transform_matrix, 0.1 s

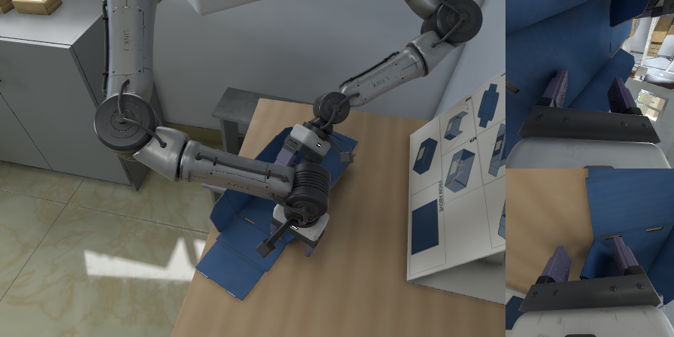R 535 -152 35, -9 -5 -99, -86 -50 10, 70. L 385 -75 45, 28 -75 -60, -6 -64 77, 68. Camera 869 -386 733, -59 26 -76, 44 90 -4
right matrix: 0.505 -0.859 -0.090 0.535 -0.863 -0.502 -0.054 -0.152 0.001 0.105 -0.995 0.035; gripper: 0.070
left matrix: 0.959 -0.058 0.277 0.385 0.176 -0.641 -0.747 -0.075 0.221 0.765 -0.605 0.045; gripper: 0.068

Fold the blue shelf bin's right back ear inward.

right matrix: 0.504 -0.859 -0.090 0.534 -0.864 -0.501 -0.053 -0.152 0.001 0.104 -0.995 0.034
left matrix: 0.958 -0.059 0.280 0.383 0.179 -0.639 -0.748 -0.076 0.223 0.767 -0.602 0.035; gripper: 0.070
